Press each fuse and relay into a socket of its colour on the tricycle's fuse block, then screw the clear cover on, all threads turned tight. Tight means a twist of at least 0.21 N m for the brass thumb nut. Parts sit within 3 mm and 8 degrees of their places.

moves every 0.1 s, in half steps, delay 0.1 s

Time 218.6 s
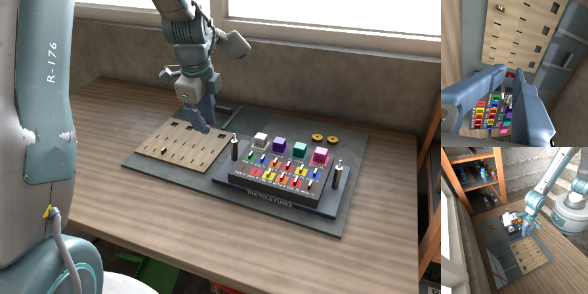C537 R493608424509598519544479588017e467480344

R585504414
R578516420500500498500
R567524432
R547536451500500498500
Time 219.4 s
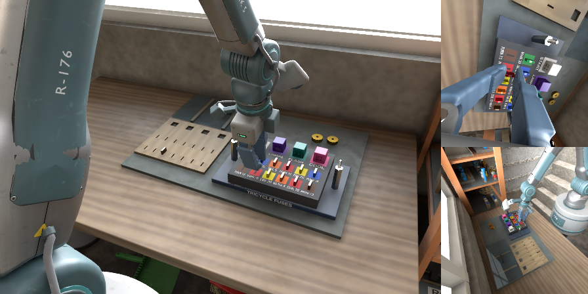C537 R516618402509598520544478587017e478481340

R498504498
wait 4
R498498500
hold
hold
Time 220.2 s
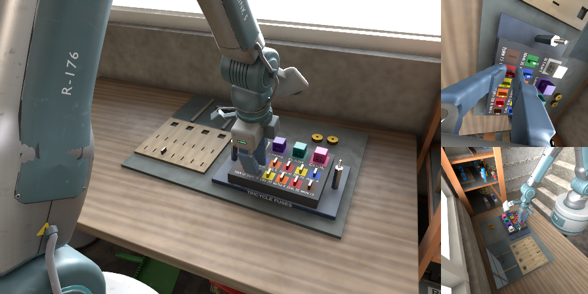C537 R516620402510598519544478587017e479482341

R498496500
hold
hold
R498502498
R500504498
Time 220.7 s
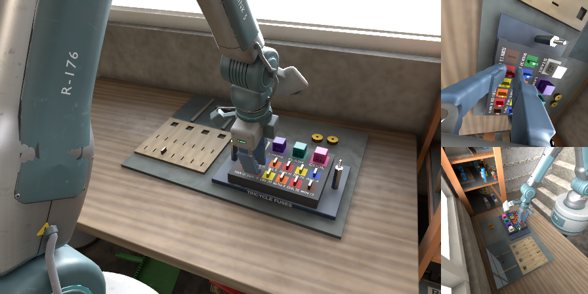C537 R516620402510598520544478587017e479482341

R500506498
R500506500
R498514500
R498524498
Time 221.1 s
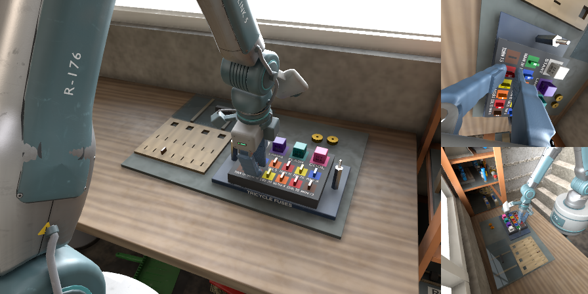C537 R516621403510598519544478587017e479482342

R498532498
R498538498
R498532498
hold
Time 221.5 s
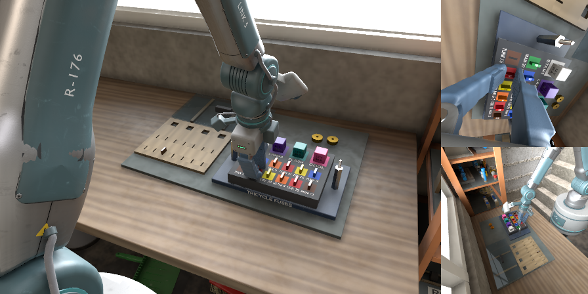C537 R516623403510597520544477587017e480483343

R498520498
R498508498
R498500498
R498494498
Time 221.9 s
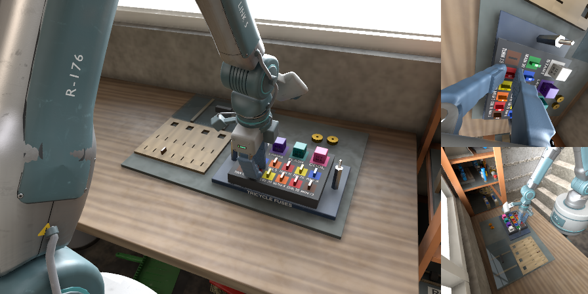C537 R516623403510598520544478587017e480483343

R498492498
hold
hold
R498492498500500500510
R498492498500500500508
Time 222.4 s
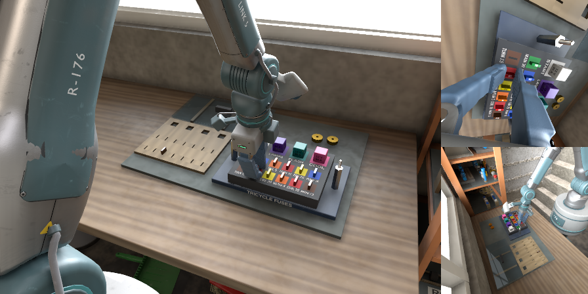C537 R516623403510598520544478587017e480483342

hold
hold
R492490500
R481474502
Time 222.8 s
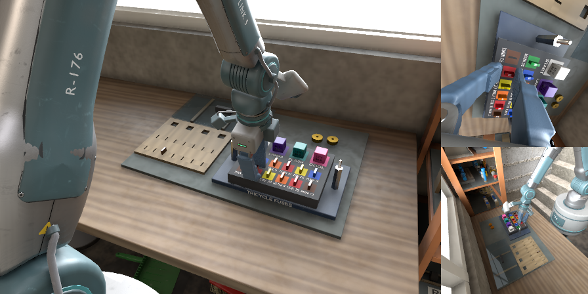C537 R516621403510598520544478587025e479482342

R456464515
R426472534
R397486552
R383494560498500502500
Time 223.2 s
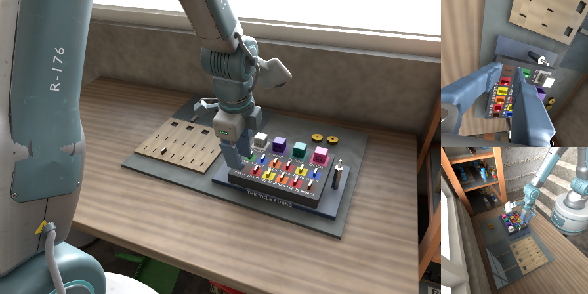C537 R502616409510598520544478587025e471480342

R379496563
R379500563
R383504563
R390508559
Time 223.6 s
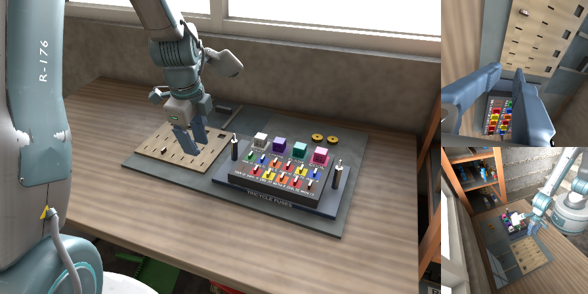C537 R478616421510598518544479587025e460481348

R405514552
R423522545500498502500
R446530534
R469534520
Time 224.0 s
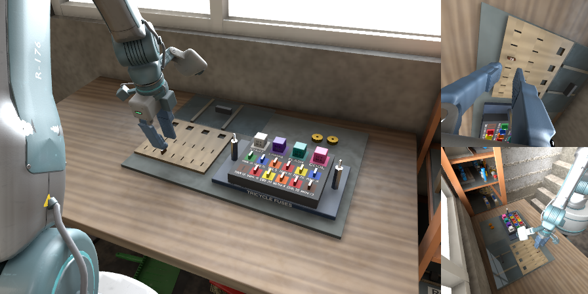C537 R461621431510598517544480588025e452486357

R488526510
hold
hold
hold
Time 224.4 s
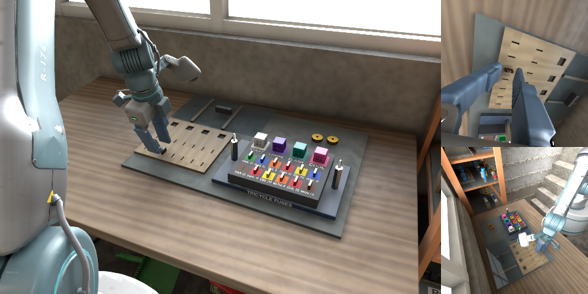C537 R459625432509598518544480588025e452489359

hold
hold
R502498498
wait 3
R502510498
R504524501500502502500
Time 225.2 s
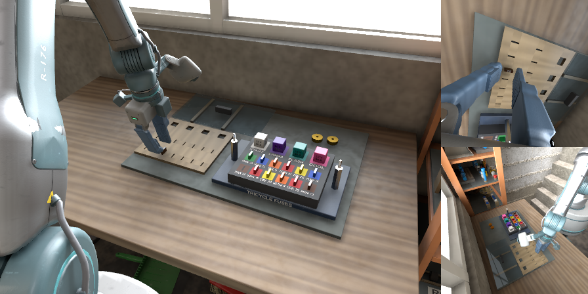C537 R459625432509598518544480588025e452489360

R504528501
R504520501
R501510496
R499502494
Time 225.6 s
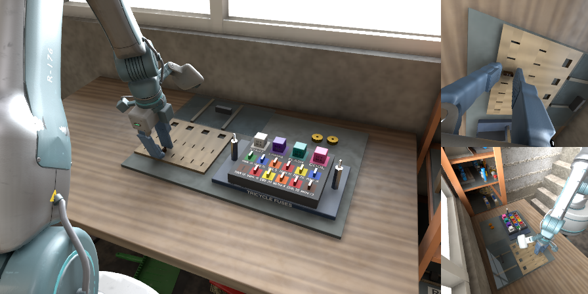C537 R460630433508598517545481587025e452492363

hold
R501498496500500500475
R500498498
hold
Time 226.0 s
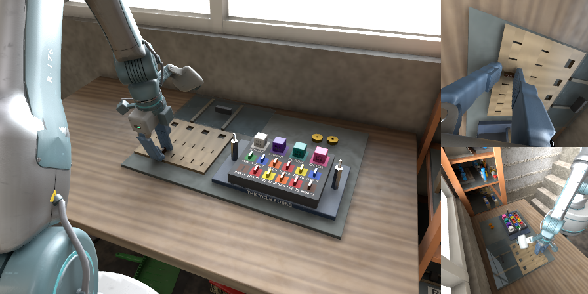C537 R460631432508598517545481587024e452492363

hold
hold
hold
R500494498
